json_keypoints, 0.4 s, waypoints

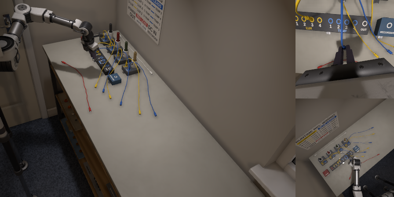R 752 119 966, 20 6 -98, 30 -95 0, 11. Base. Camera 228 -1294 2047, 42 59 -69, 86 -49 10
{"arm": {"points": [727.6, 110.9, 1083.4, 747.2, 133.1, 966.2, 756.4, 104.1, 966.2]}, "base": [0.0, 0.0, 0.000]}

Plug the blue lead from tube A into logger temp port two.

{"arm": {"points": [731.7, 145.3, 1054.1, 797.2, 160.1, 954.1, 798.6, 139.7, 954.1]}}
